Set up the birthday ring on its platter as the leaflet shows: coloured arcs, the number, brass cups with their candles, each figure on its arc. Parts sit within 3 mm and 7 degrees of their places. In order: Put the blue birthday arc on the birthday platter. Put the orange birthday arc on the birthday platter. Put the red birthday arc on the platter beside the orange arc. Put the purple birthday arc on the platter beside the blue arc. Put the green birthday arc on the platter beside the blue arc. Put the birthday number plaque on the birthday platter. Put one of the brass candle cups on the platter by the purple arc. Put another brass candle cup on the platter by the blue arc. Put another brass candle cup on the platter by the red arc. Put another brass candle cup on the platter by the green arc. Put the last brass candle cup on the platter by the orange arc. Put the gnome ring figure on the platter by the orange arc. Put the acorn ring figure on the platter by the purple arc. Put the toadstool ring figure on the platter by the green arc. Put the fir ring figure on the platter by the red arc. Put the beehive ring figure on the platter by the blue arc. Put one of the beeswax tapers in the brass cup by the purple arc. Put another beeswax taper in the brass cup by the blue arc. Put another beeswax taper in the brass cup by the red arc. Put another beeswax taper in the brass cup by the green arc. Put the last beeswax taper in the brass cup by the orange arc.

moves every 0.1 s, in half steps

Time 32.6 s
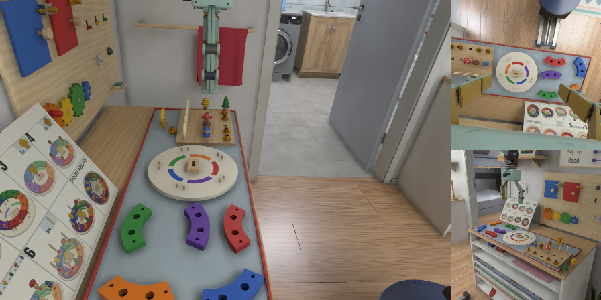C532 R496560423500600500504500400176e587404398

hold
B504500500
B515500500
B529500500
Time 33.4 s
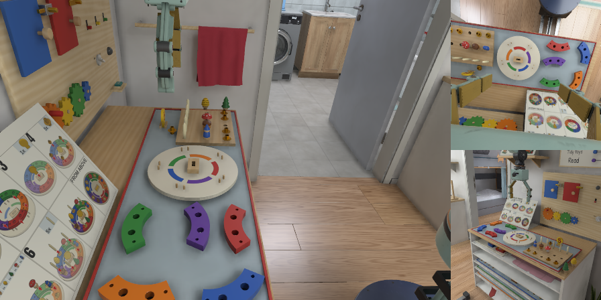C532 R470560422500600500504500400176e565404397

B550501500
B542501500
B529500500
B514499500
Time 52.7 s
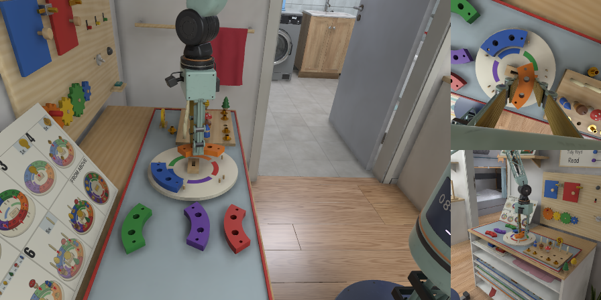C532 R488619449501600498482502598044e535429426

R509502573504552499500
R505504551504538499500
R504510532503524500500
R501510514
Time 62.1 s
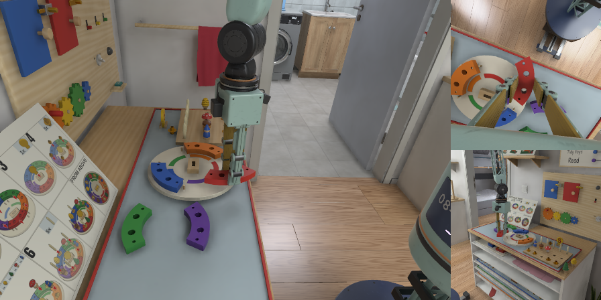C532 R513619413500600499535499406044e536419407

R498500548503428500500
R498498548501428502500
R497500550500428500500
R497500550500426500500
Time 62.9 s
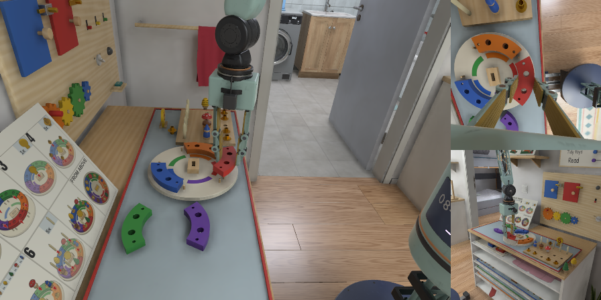C532 R512619433501600499599499485044e540420421

R498504524501464502500
R499508516501478502500
R499512506502490499500
R501512502
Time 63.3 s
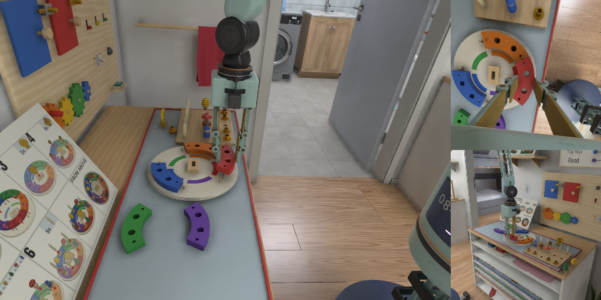C532 R512621437500600500600500505044e540422424

R502508499
R500504500501500502500
hold
hold
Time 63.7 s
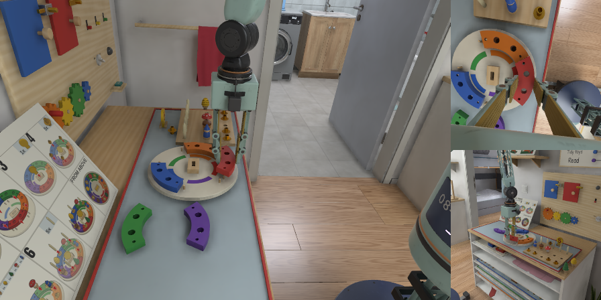C532 R512622437500600500600500505044e539423424

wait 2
R500504500
R500508500
R500510500
R500510500
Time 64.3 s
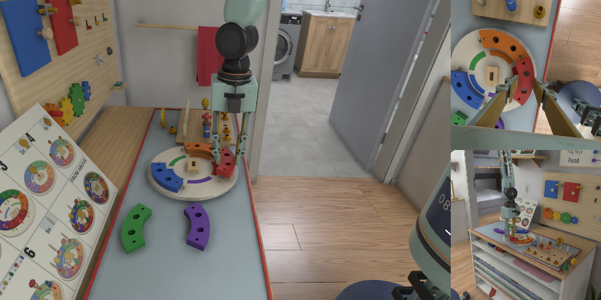C532 R512623437500600500600500505044e538424424

R500510500
R500510500
R500510500
R500510500
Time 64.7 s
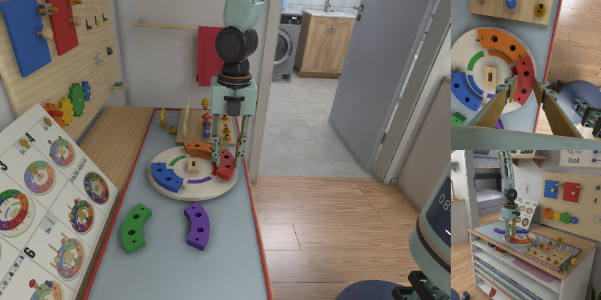C532 R512625437500600500600500505044e537426425

R500512500
R500510500
hold
hold
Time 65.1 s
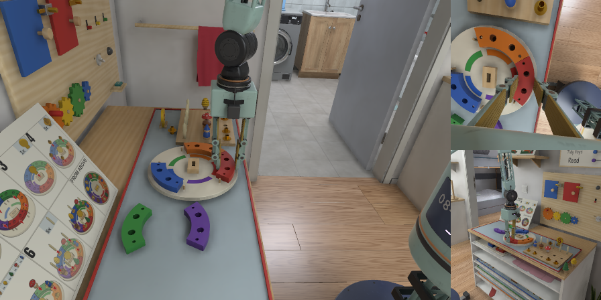C532 R512627437500600500600500505044e536428425

R499502498500500500513
hold
hold
hold
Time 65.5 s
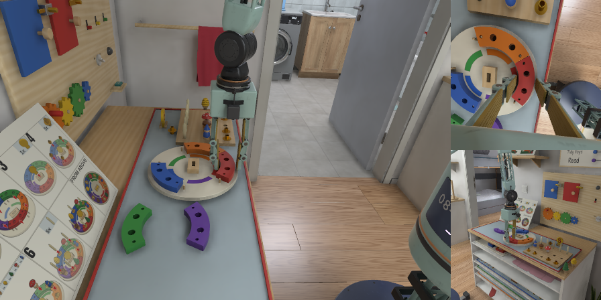C532 R512628437500600500600500505057e536428425

hold
R501496502
R500492500
R500484500
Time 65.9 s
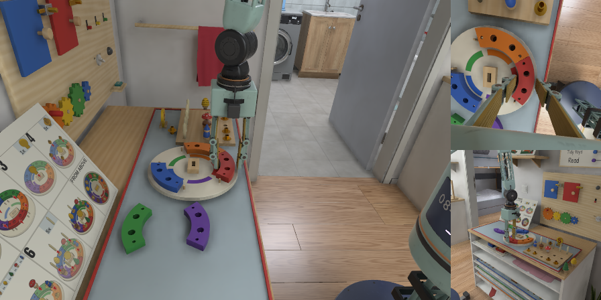C532 R512626437500600500600500505057e536427425

R498478494500500500504
R494476482500498500500
R490480463
R482490439500496500500
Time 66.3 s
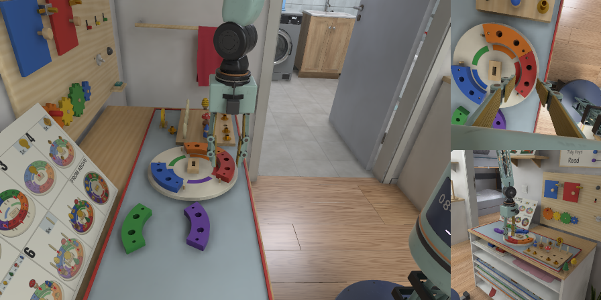C532 R510622432500600500600500506061e537423421

R475498416500494500500
R468500397499492498500
R466500383499492498500
R465500379498494501500
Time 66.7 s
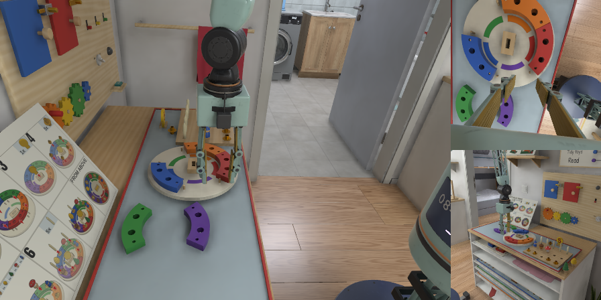C532 R504622409500600501599499511061e531423404

R465500379498494501500
R466500386497492500500
R470502395497492500500
R475506416
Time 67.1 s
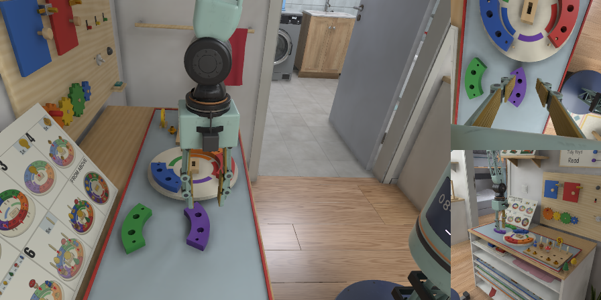C532 R497622386501600502599499516061e527423383

R482510439496496501500
R489514466
R495512484
R498506494
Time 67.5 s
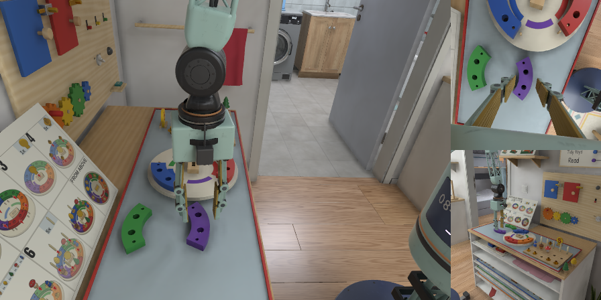C532 R495624379501600501598499517061e524426376

R499504498
hold
hold
hold
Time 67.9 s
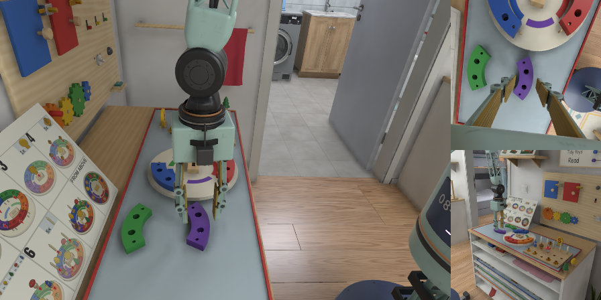C532 R495625379500600500598500517061e524426377

R500508500
R500516500
R500528500
R500532500
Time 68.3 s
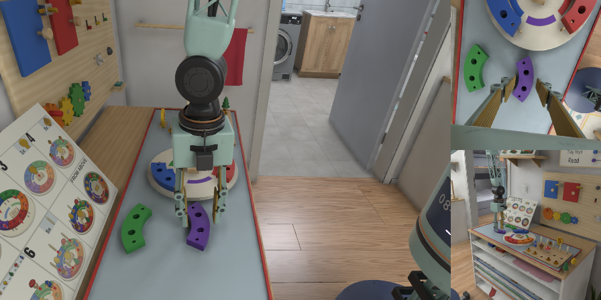C532 R495629379501600500598499517061e522429377

R500526500
R500514500501500502478
hold
R500502500
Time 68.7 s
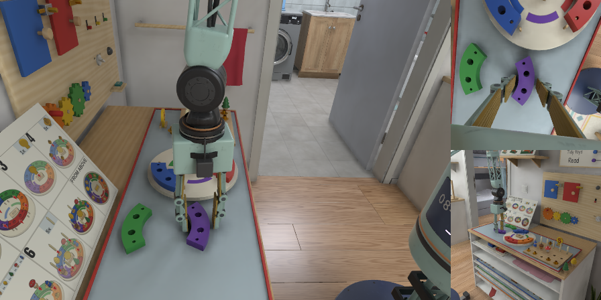C532 R495632379500600500598500517061e520432377

hold
hold
hold
hold
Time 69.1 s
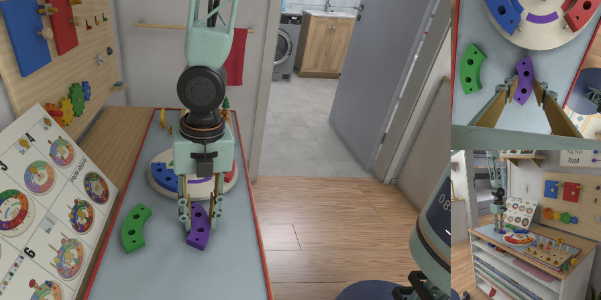C532 R495632379500600500598500517045e520432377

hold
R500500500500500500490
hold
R500498500
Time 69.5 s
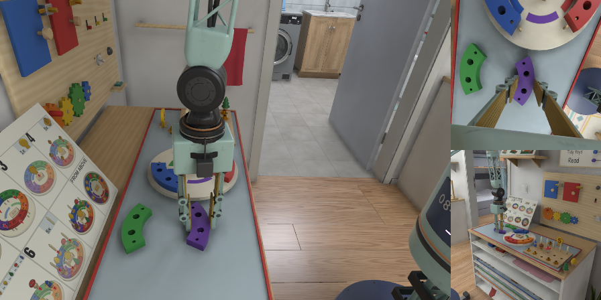C532 R495632379500600500598500517044e520432377

R500488500
R500474500
R501454504500506500500
R500440513499514498500
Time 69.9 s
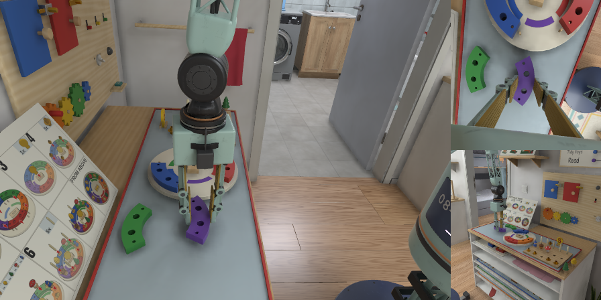C532 R495625380499600501599501514044e523427377

R501448524499530498500
R500470537499544498500
R500490550500560500500
R501496559500570500500
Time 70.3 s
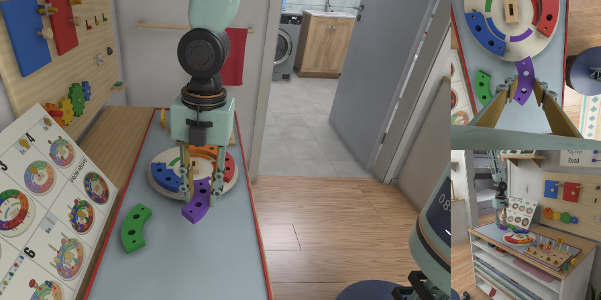C532 R495619389500600500597500478044e528421383

R499500563500576500500
R500500564502578499500
R500500564502578499500
R501500562503574500500
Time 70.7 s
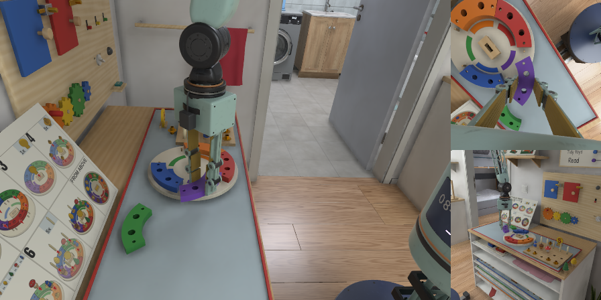C532 R495619402500600499569499428044e529422394

R502500556503566500500
R502500546503556500500
R501504532502540499500
R500508520502524499500
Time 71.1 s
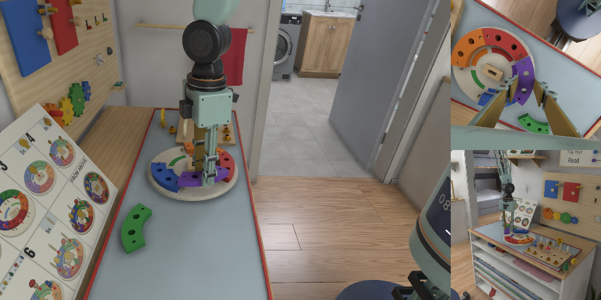C532 R495619411500600499539499408044e531423401

R500512510503512500500
R500512503
R500508500
R500504500500500500500
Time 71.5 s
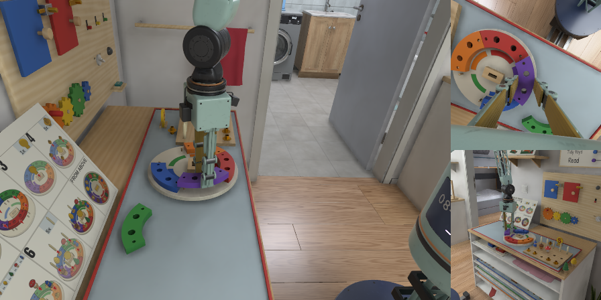C532 R495622412500600500535500406044e529425402

hold
hold
R500500500
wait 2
R502502499
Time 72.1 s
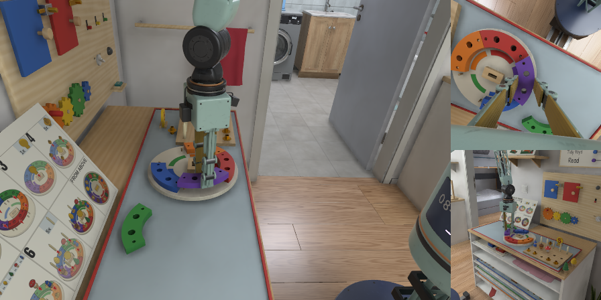C532 R495622412500600500535500407044e529425402

R500504500
R500508500
R500510500
R500512500
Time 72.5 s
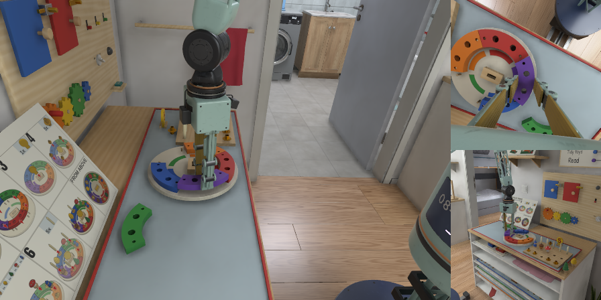C532 R495624412500600500535500407044e528426402

R500510500
R500510500
R500510500
R500512500
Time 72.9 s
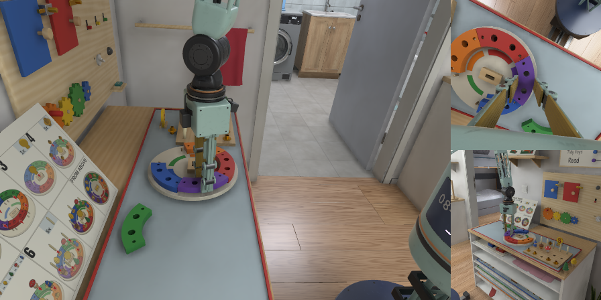C532 R495626412500600500535500407044e527428402

R500512500
R500508500
hold
hold
R500500500500500500513
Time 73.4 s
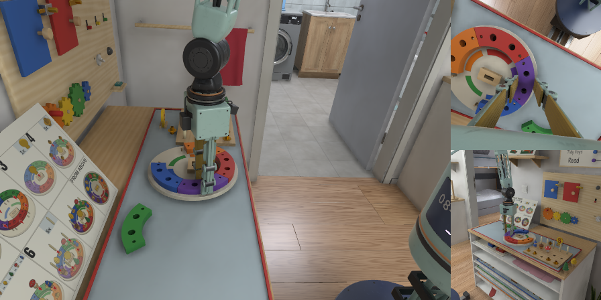C532 R495627412500600500535500406044e526429403

hold
hold
hold
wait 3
R500498500
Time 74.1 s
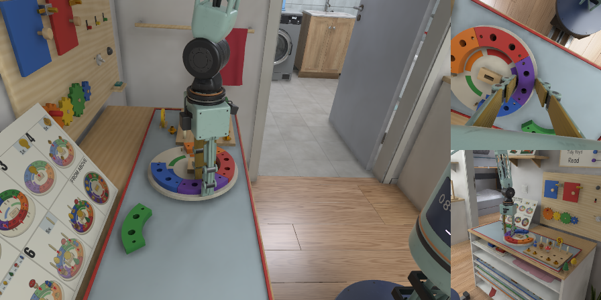C532 R495627412500600500535500407057e526429403

R499490498
R499480498
R495472494500494500504
R485466486500484500500
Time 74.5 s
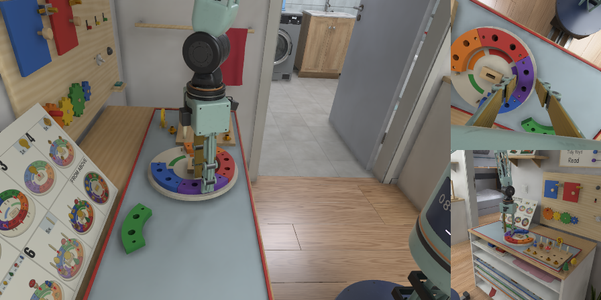C532 R495624411500600500537500407057e528426402

R469472471500472500500
R450484455500456500500
R434498442500442500500
R423502430499432498500
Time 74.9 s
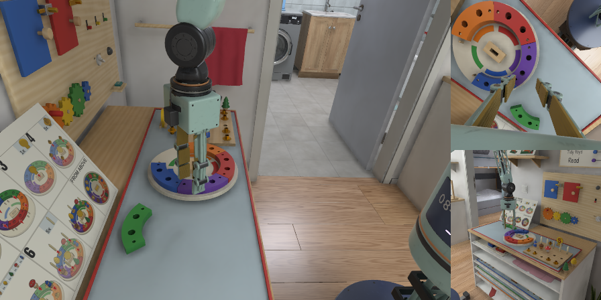C532 R485620402500600500563500423061e527425393

R415500426500426500500
R414500424498424501500
R419502428498426501500
R422502431498430504500
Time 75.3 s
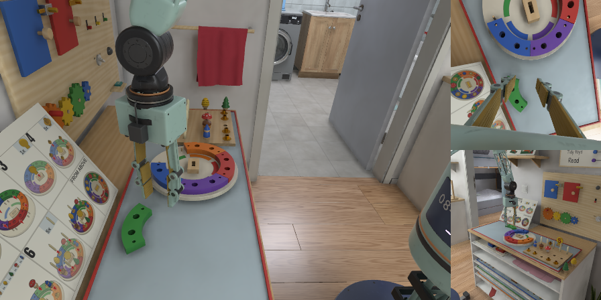C532 R467620387502600501595499468061e521431380

R433506440498442504500
R450512452498456504500
R466518471498470504500
R484522485498484504500
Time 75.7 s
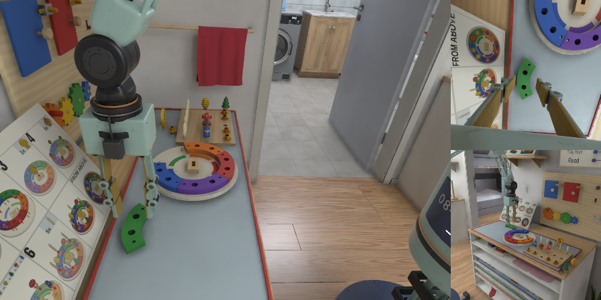C532 R456622376501600501600499502061e516437372

R494518495
R499510498
R500504500
R501504502498500501500
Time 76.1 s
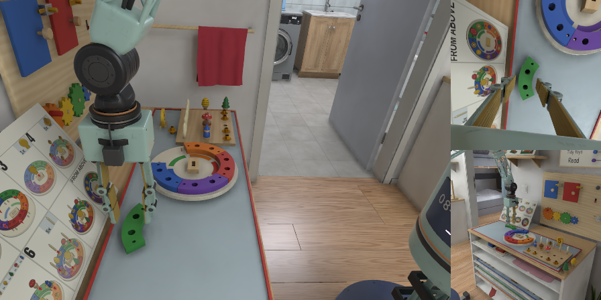C532 R455625375500600500600500505061e515439372

hold
hold
hold
R500508500
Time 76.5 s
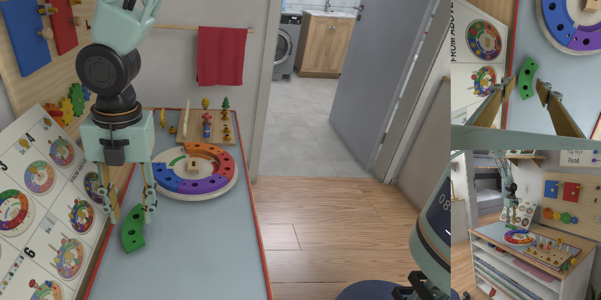C532 R455625376500600500600500505061e515439373

R500516500
R500526500
R500530500
R498526501
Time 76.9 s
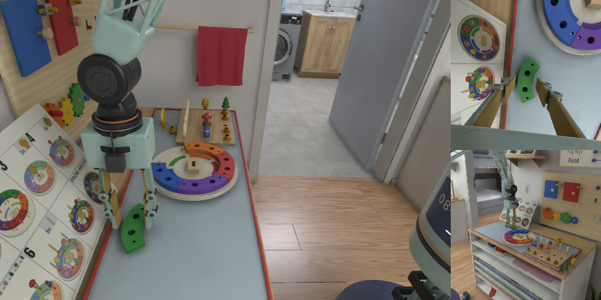C532 R455630376500600500600500505061e513442373

R498516501501498502478
hold
R502502499500500500500
hold
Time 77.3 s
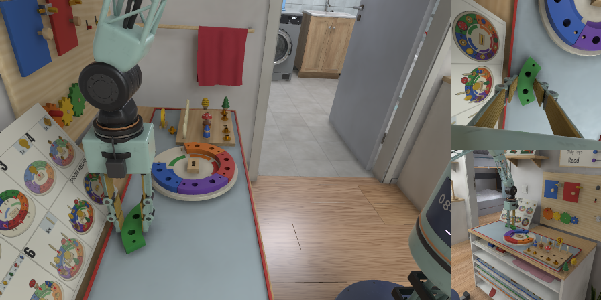C532 R455632376500600500600500505045e512444373

hold
hold
R500500500500500500490
hold
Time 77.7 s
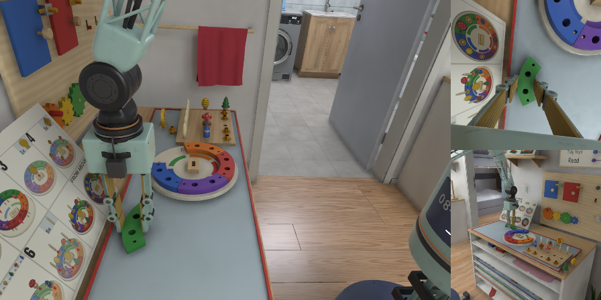C532 R455632376500600500600500505044e512444373

R500498500
R500490500
R500476503
R500454510500502500500
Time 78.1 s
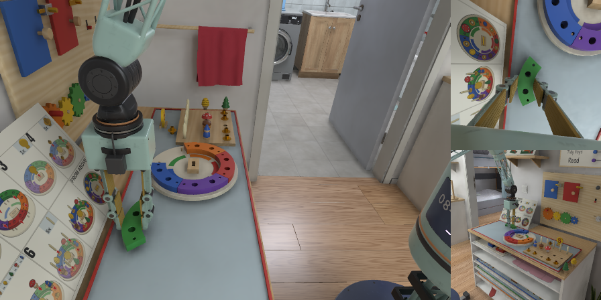C532 R455629376500600500600500505044e513442373

R501440522500506500500
R505446544499512498500
R508468568499516498500
R513488595499522498500
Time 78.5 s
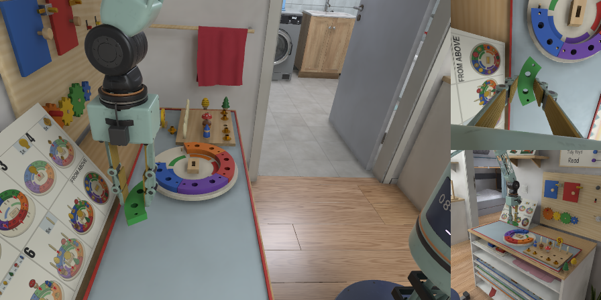C532 R457619387500600500600500496044e518434379

R515496611500526500500
R515500621502530499500
R514500624502530499500
R514500624502530499500
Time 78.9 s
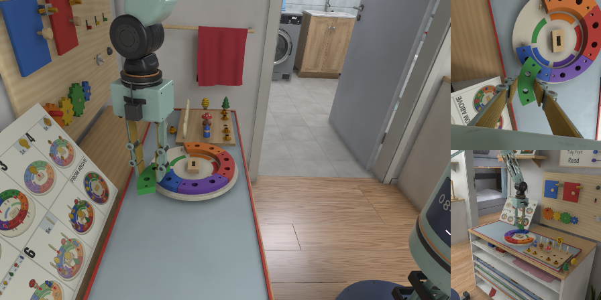C532 R460619413500600498597499474044e521435396

R514500624503530500500
R514500624504530499500
R515500618504528499500
R513500605504524499500
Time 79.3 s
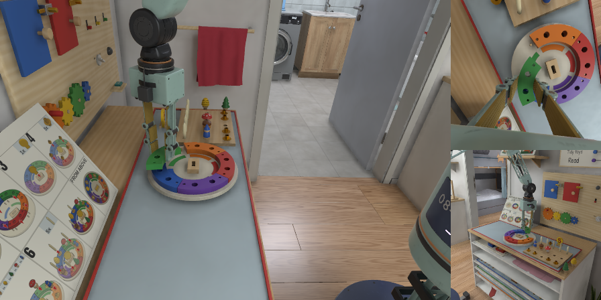C532 R463619438500600498589499454044e525437414

R511502589503522500500
R506506562503516500500
R503508538503508500500
R501510514504504499500
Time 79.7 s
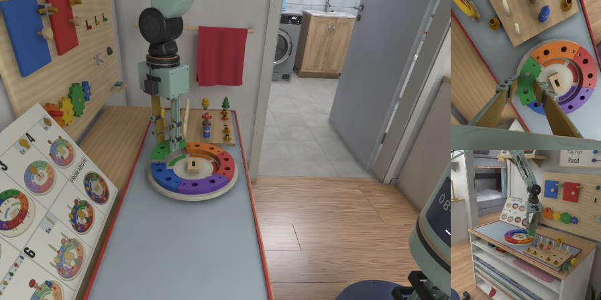C532 R464620450500600499584499446044e527440423

R501512504
R500510500503500500500
hold
R500500500
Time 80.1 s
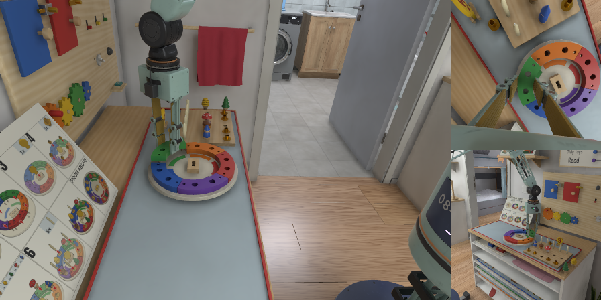C532 R464622450500600500584500445044e526441423

hold
hold
R500502500
R500504500
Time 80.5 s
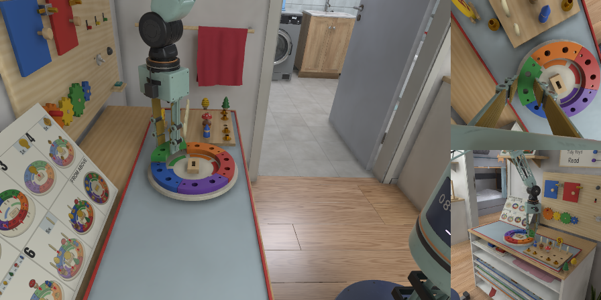C532 R464622450500600500584500445044e526441423

R500508500
R500508500
R500510500
R500510500
